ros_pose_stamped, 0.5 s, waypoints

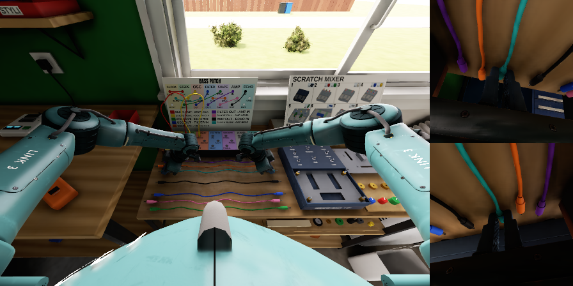R 475 -245 16, 0 -61 -79, 100 0 0, 9. L 472 217 16, 0 61 -79, -100 -1 0, 9. Base. Head 0 46. Camera 108 0 561, 70 0 -72, 0 -100 0
right_pose: {position: {x: 0.4750, y: -0.2454, z: 0.0156}, orientation: {x: 0.669, y: 0.671, z: -0.227, w: 0.227}}
right_gripper: {position: 0.0093}
left_pose: {position: {x: 0.4721, y: 0.2174, z: 0.0156}, orientation: {x: -0.672, y: 0.667, z: 0.227, w: 0.226}}
left_gripper: {position: 0.0094}
base: {forward: 0.0000, left: 0.0000, turn_left: 0.000}
head: {pan: -0.001, tilt: 0.802}

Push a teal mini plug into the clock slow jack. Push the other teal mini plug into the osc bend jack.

right_pose: {position: {x: 0.4750, y: -0.2404, z: 0.0606}, orientation: {x: 0.709, y: 0.650, z: -0.179, w: 0.208}}
right_gripper: {position: 0.0000}
left_pose: {position: {x: 0.4721, y: 0.2124, z: 0.0606}, orientation: {x: -0.709, y: 0.650, z: 0.181, w: 0.208}}
left_gripper: {position: 0.0000}
base: {forward: -0.0004, left: 0.0000, turn_left: 0.000}
head: {pan: -0.001, tilt: 0.800}
